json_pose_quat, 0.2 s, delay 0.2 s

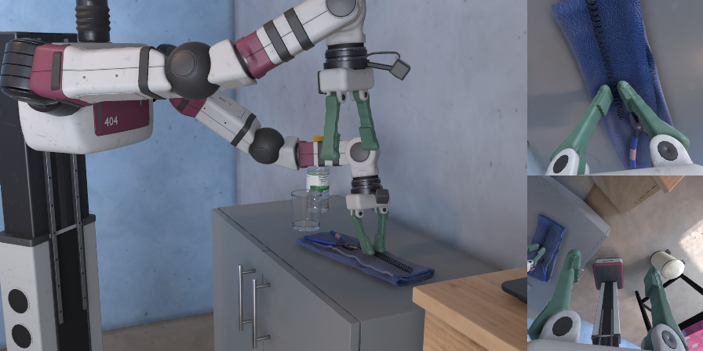R 595 -86 305, 9 -3 -100, -30 -95 0, 100. L 567 243 31, 18 -15 -97, -64 -77 0, 11. Camera 825 -977 457, -38 90 -21, 92 39 0
{"right": {"position": [0.595, -0.086, 0.305], "rotation": [0.008, 0.988, -0.150, 0.046], "gripper": 0.100}, "left": {"position": [0.567, 0.243, 0.031], "rotation": [0.040, 0.934, -0.338, 0.113], "gripper": 0.011}}

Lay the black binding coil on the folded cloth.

{"left": {"position": [0.567, 0.243, 0.028], "rotation": [0.040, 0.934, -0.337, 0.114], "gripper": 0.026}}
